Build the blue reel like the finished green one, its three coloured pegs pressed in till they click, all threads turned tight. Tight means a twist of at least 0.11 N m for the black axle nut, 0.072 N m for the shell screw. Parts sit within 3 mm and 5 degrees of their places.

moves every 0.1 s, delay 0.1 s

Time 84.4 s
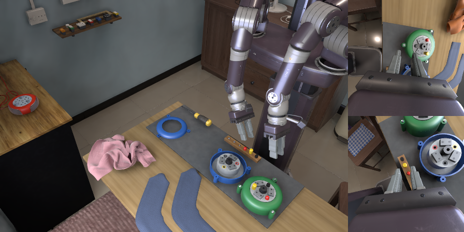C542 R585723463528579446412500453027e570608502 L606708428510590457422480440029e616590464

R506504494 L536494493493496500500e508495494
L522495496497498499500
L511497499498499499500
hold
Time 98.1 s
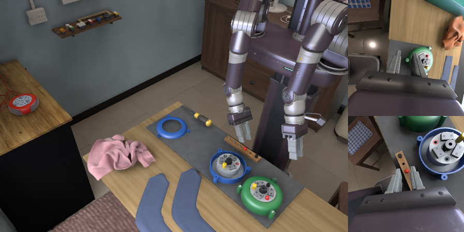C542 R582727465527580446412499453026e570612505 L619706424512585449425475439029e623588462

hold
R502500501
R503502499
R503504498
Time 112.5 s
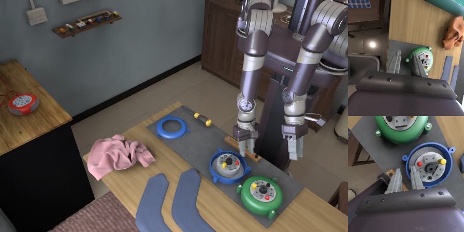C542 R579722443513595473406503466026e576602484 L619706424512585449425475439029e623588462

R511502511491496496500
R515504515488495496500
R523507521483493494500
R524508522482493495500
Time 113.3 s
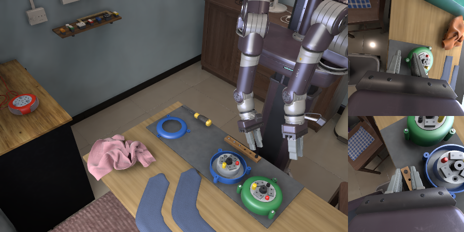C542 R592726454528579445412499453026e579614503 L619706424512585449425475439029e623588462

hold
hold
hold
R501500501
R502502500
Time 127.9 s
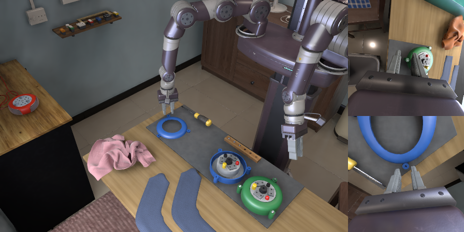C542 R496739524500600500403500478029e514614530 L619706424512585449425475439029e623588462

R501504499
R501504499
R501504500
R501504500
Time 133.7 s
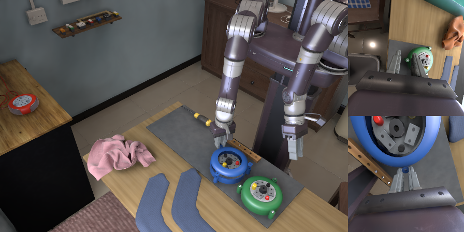C542 R554730460500600500405500468017e562606481 L619706424512585449425475439029e623588462

hold
R500500501
R500502501500501500500
R501503502
R501503502
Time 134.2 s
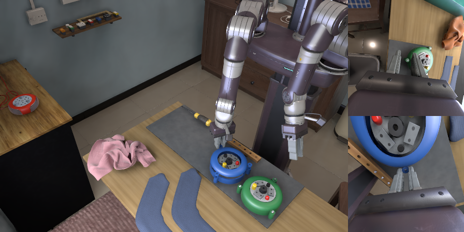C542 R554731461500600501405501469017e562607480 L619706424512585449425475439029e623588462

R501504501
R500504501
R500504501
R500504501
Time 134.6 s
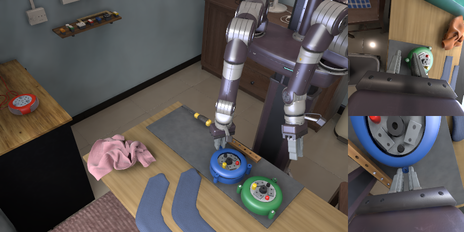C542 R554733461500600501405501469017e562609480 L619706424512585449425475439029e623588462

R500504501
R501504501
R501503501
hold
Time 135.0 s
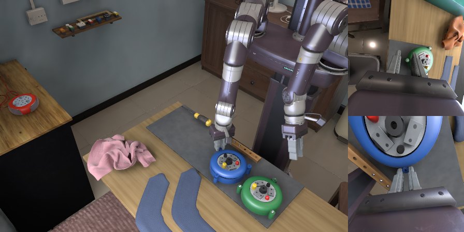C542 R554735461500600500405500469017e562611480 L619706424512585449425475439029e623588462

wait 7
R500499501500500500510
hold
hold
hold
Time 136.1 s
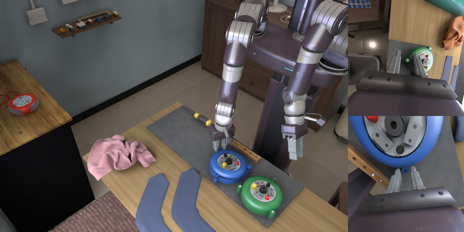C542 R554735461500600500405500469027e562611480 L619706424512585449425475439029e623588462

R500495501
R500487501
R505483509504501497492
R516485526511503489500
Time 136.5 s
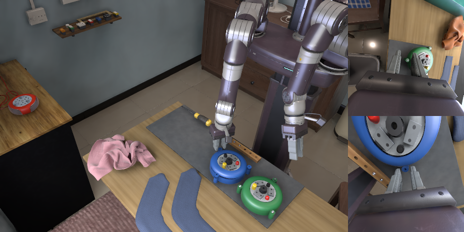C542 R554731461501600501405501469022e562607481 L619706424512585449425475439029e623588462

R523490534512504487500
R521498531504504495500
R518504527497504503500
R515505524494503506500
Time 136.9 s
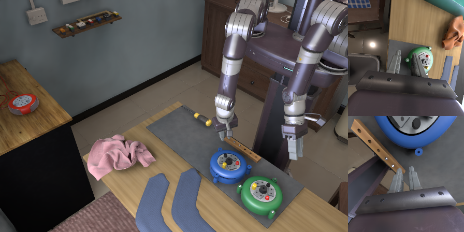C542 R563729474512599510404514475019e562604481 L619706424512585449425475439029e623588462

R510505519494502507500
R507506516495502507500
R507506516496501505500
R505504513498500503500
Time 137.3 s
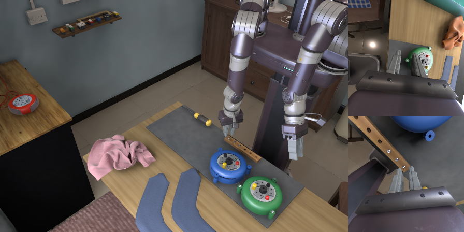C542 R567732481501600501403502477019e569605490 L619706424512585449425475439029e623588462

R503502508
hold
hold
hold
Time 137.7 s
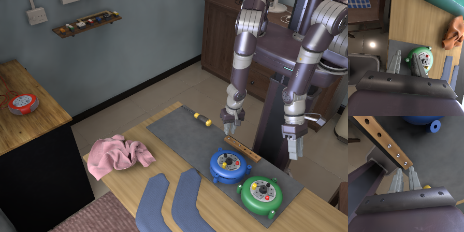C542 R567732483499600500403499477019e570606491 L619706424512585449425475439029e623588462

hold
hold
R501500502
hold
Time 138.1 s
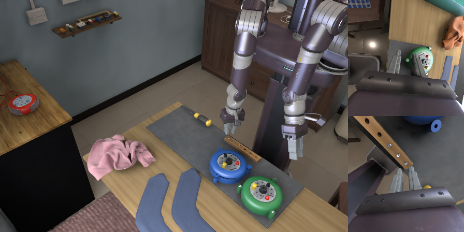C542 R568733483500600500403500477019e570606491 L619706424512585449425475439029e623588462

hold
R500499501
hold
R500500501
R500502500
R500503498
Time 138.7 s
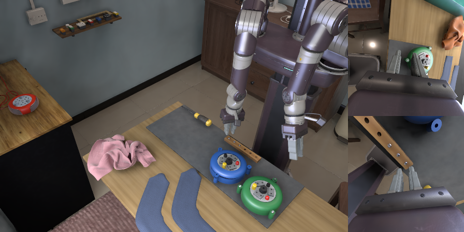C542 R567733483500600500403500477019e570607491 L619706424512585449425475439029e623588462

R500504497
R500504498
R500503498
R501504499499500500500
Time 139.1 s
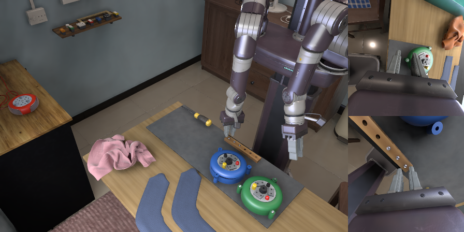C542 R567735482500600500403500477019e570608490 L619706424512585449425475439029e623588462

R501505500
R500504500
R500504501
R500504501
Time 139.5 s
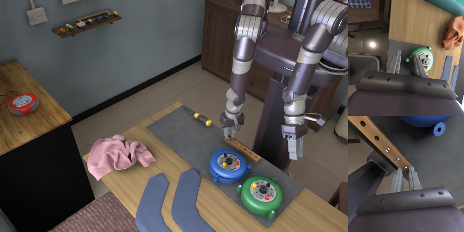C542 R567737481500600500403500477019e570611490 L619706424512585449425475439029e623588462

R500505501
R501504501
hold
hold
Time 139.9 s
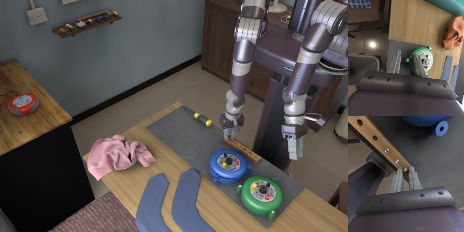C542 R567739481500600500403500477019e570612490 L619706424512585449425475439029e623588462

R500499501
hold
hold
hold
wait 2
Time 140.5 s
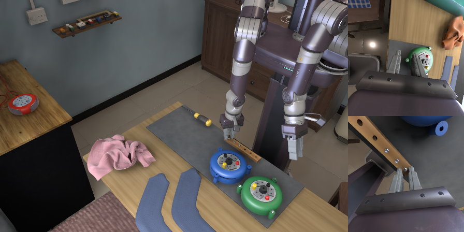C542 R567739481500600500403500477019e570612490 L619706424512585449425475439029e623588462

R500500500500500500481
hold
hold
hold
R501492501
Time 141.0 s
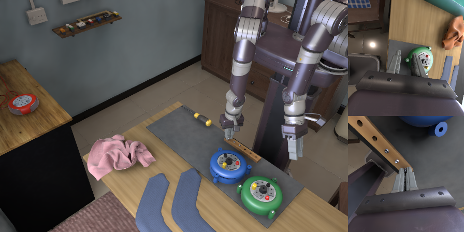C542 R567739481500600500403500477008e570612490 L619706424512585449425475439029e623588462

R501480501
R500474498500500495500
R498476492500499486500
R492481481499498481500
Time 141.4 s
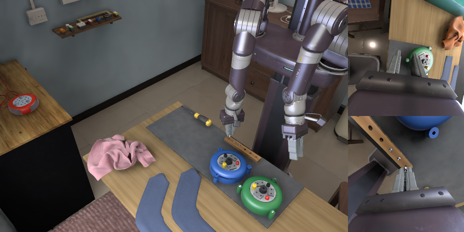C542 R567729479509600499403509477008e566604491 L619706424512585449425475439029e623588462

R485486470498496482500
R479492468499496494500
R476499472501497512500
R480502476501497519500
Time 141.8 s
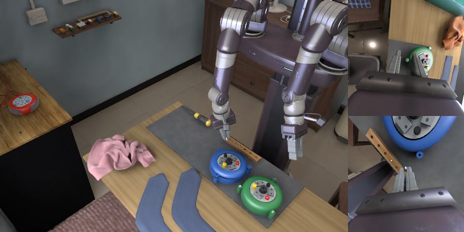C542 R559726468520598500406520472008e558604489 L619706424512585449425475439029e623588462

R486503481500498516500
R491503488499499511500
hold
hold
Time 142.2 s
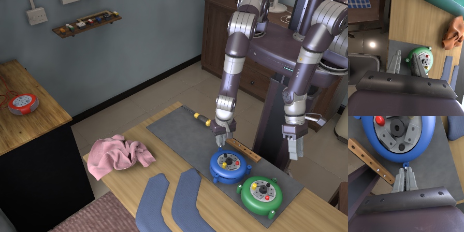C542 R554727460500600501405500469008e563605484 L619706424512585449425475439029e623588462

hold
hold
R501500501
R501502501
R501504502
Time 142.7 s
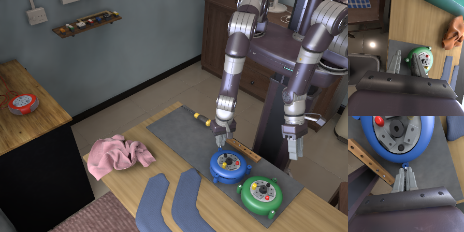C542 R554728460500600500405500469008e563605483 L619706424512585449425475439029e623588462

R501504502
R500504502
R500503502
R501502502
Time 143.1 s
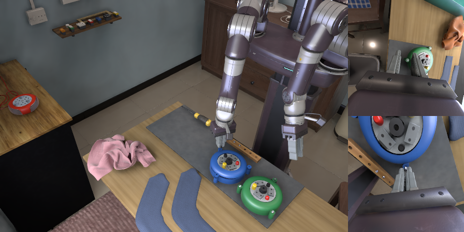C542 R554730461500600500405500469008e563607483 L619706424512585449425475439029e623588462

R501502501
R500502501
R500501501
R500499501
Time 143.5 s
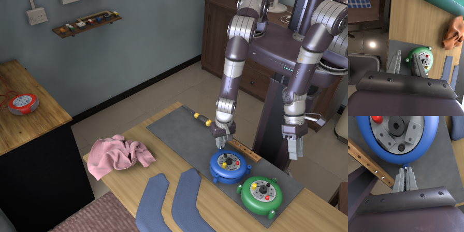C542 R554731461500600500405500469008e563608483 L619706424512585449425475439029e623588462

hold
hold
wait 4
R500498501
hold
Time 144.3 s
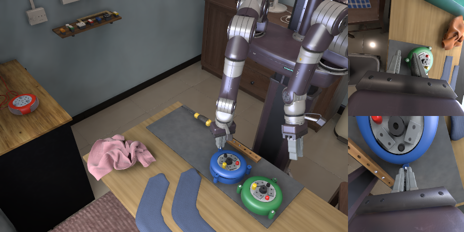C542 R554731461500600500405500469008e563608483 L619706424512585449425475439029e623588462

R499499501
R499501501
R500502501
hold
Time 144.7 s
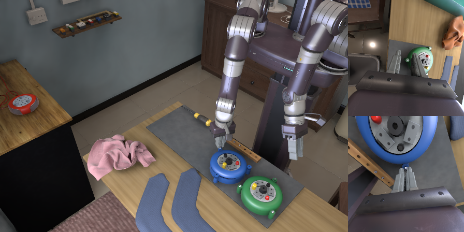C542 R554731461500600500405500469008e563608483 L619706424512585449425475439029e623588462

hold
R500499501
R500498502
R501498502
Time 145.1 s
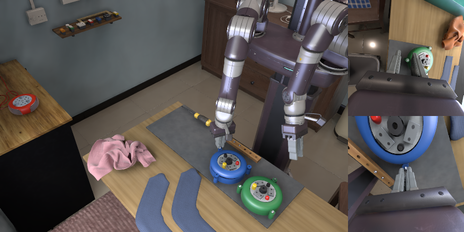C542 R554731461500600500405500469008e563608483 L619706424512585449425475439029e623588462

R501499502
R501500502
R500502502
hold
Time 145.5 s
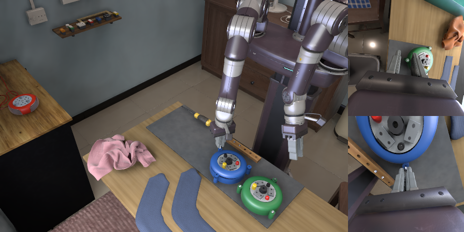C542 R554731462500600500405500469008e563608483 L619706424512585449425475439029e623588462

R500501501
hold
hold
R500499501
R500498501
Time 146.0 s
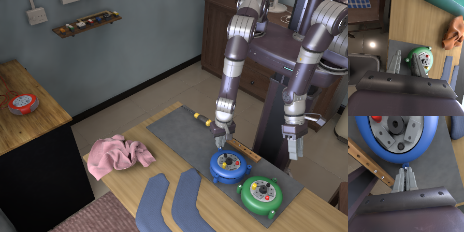C542 R554731462500600500405500470008e563608483 L619706424512585449425475439029e623588462

R500498499
R501499498
R501500499
R500501500
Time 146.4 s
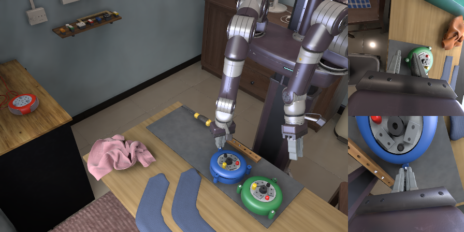C542 R554731461500600500405500469008e563608483 L619706424512585449425475439029e623588462

R500501500
hold
hold
hold
hold
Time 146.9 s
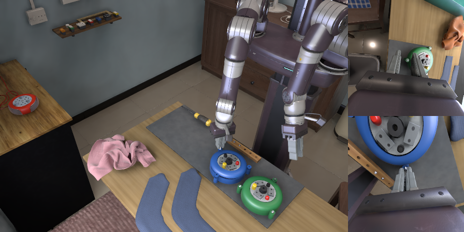C542 R554731460500600500405500469008e563608483 L619706424512585449425475439029e623588462

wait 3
R500500500
hold
R500501501
R500502502
hold
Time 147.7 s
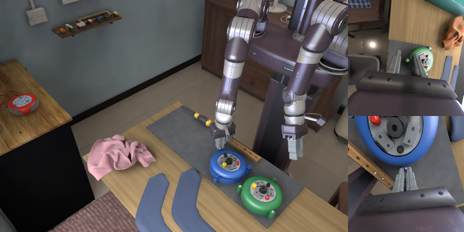C542 R554732460500600500405500469008e563609483 L619706424512585449425475439029e623588462

R500501501
R500501501
R500502501
hold
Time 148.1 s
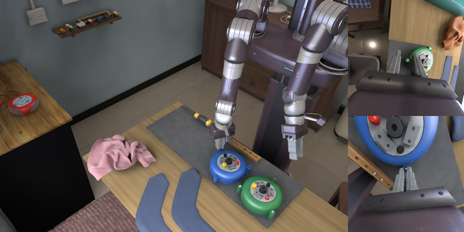C542 R554733460500600500405500469008e563610483 L619706424512585449425475439029e623588462

R500499501
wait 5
R501499501500500500510
R501499501500500500508
hold
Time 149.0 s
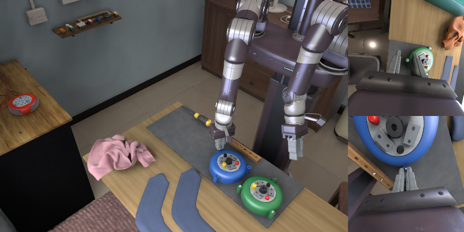C542 R554733460500600500405500469016e563610483 L619706424512585449425475439029e623588462

R500495501
R500487501
R500480504500493501500
R499475510500482503500
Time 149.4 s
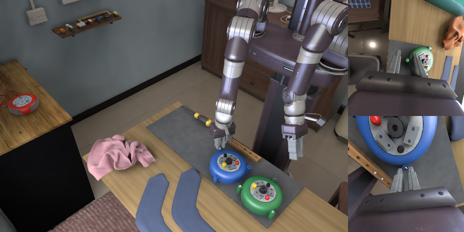C542 R554729461500600500405500468016e563605484 L619706424512585449425475439029e623588462

R497478515501472504500
R496484518503465504500
R496489519504462505500
R496492520505461505500
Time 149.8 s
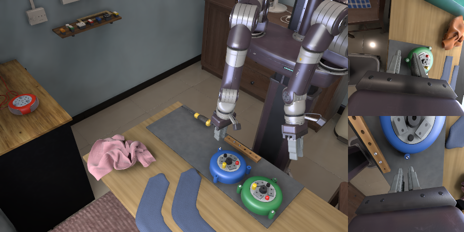C542 R552721467493600501429496429016e564596487 L619706424512585449425475439029e623588462

R496494520506461505500
R496495520506461505500
R496496521507462504500
R496497521508462504500
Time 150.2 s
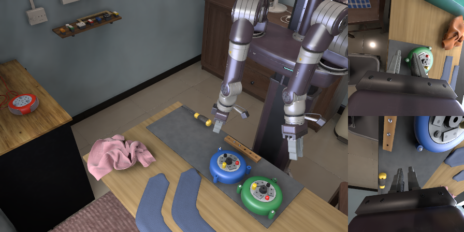C542 R551718475485599503482500402016e567594492 L619706424512585449425475439029e623588462

R496497521509462504500
R496497521509462504500
R496498521510463504500
R495498522511463504500 L500499501500500500490
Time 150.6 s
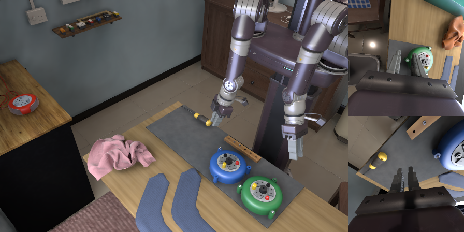C542 R549717484476597504540514409016e568594497 L619706424512585449425475439029e623588462

R496498523512463503500e502500504 L495502506501496503500
R496499523513464503500e500500501 L487507515503488508500
R495499522513464503500e500501501 L478511525505480513500
R495499523514464503500 L470514533508472516500
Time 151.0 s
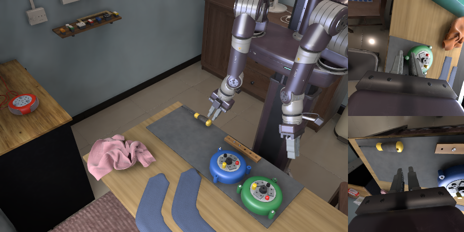C542 R547717493469595506577529443016e569594498 L616707427512587452432472432019e621589463

R496499525515464503500 L465514537509467518500
R495499525516465503500 L464514538510465517500
R495499526516465503500 L464514539511463516500
R496499527517465503500 L463514539512462515500
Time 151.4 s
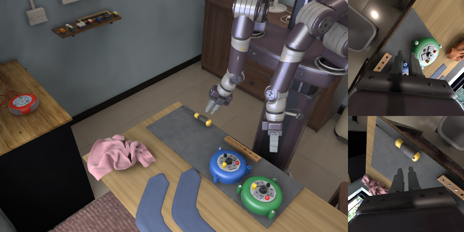C542 R544717505460591508592539508016e567595500 L600715444508595470487471405019e610593469

R496498529517467503500 L463516540513462513500
R495498532517469502500 L462518541513462511500
R495497530514475502500 L463520539512465508500
R497497526509485502500 L466523536511470506500
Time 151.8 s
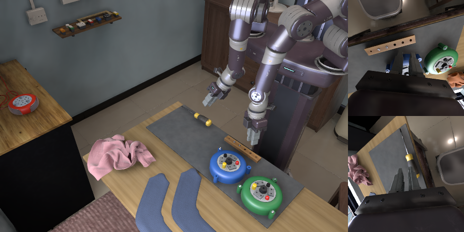C542 R542716518453588509573533560016e564598502 L583722461503599490546489412019e596598472

R498498517505493501500 L473524530508478504500
Re495502499 L482521520505488502500e477511503
R501499501 L492515511503495502500
L499507505
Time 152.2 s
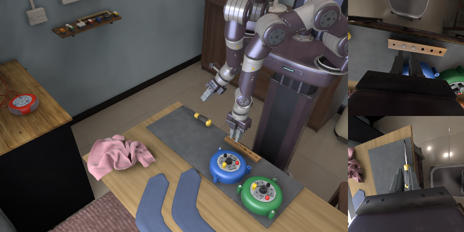C542 R540716523451587509566530569016e562599503 L573731472501600499568499427019e585605474

R502498500500500500500
Le493498497
Le494499497
L501499500500500500500
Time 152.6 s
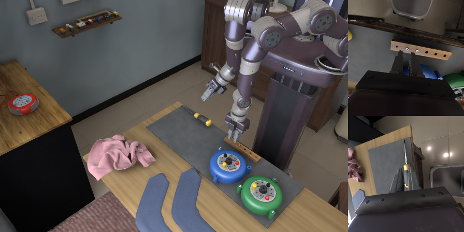C542 R541716524451587509566530569016e562598503 L572733473500600500569500427019e583606475

hold
L501501501
L502503502
L503504501e497504500
L503504501500501501500e496504500
